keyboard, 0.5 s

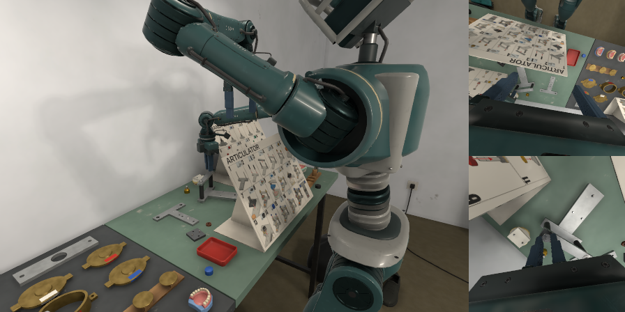R -112 402 1043, 1 100 0, 52 0 -85, 16. L 21 119 764, 1 100 0, -57 0 -82, 110. Base. Camera 510, 0 32 95, 100 1 0

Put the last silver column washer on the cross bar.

R> d2 s1 x16
